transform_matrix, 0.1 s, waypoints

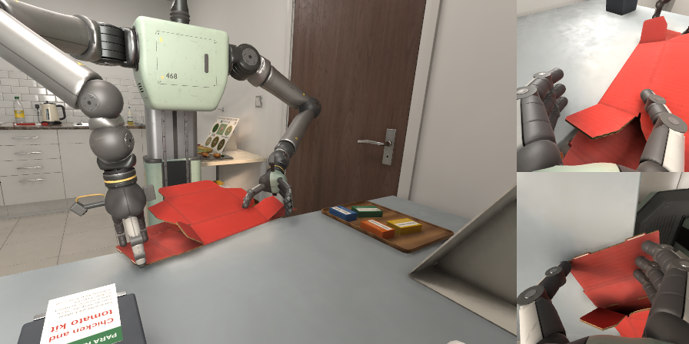R 474 -228 842, 2 12 -99, -100 1 -2, 91, tips 0 -55 144, 23 60 145, 0 54 146, -23 53 147. L 426 135 869, 66 -63 -40, -71 -70 -9, 108, tips 0 65 145, 23 -61 146, 0 -61 146, -23 -60 147. Base. Camera 1074 -290 1146, -83 50 -22, 51 86 3
right matrix: -0.004 -1.000 0.023 0.474 -0.992 0.007 0.124 -0.228 -0.124 -0.022 -0.992 0.842; gripper: 0.091; thumb: 0.000 -0.055 0.144; index: 0.023 0.060 0.145; middle: 0.000 0.054 0.146; ring: -0.023 0.053 0.147
left matrix: 0.223 -0.713 0.665 0.426 -0.347 -0.695 -0.630 0.135 0.911 -0.090 -0.402 0.869; gripper: 0.108; thumb: 0.000 0.065 0.145; index: 0.023 -0.061 0.146; middle: 0.000 -0.061 0.146; ring: -0.023 -0.060 0.147
base: 0.000 0.000 0.000

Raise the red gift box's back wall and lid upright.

right matrix: -0.025 -1.000 0.005 0.472 -0.991 0.025 0.133 -0.227 -0.133 -0.002 -0.991 0.826; thumb: 0.000 -0.054 0.145; index: 0.023 0.054 0.147; middle: 0.000 0.053 0.147
left matrix: 0.203 -0.699 0.686 0.428 -0.423 -0.694 -0.583 0.137 0.883 -0.172 -0.436 0.850; gripper: 0.106; thumb: 0.000 0.062 0.145; index: 0.023 -0.060 0.146; middle: 0.000 -0.060 0.146; ring: -0.023 -0.061 0.147
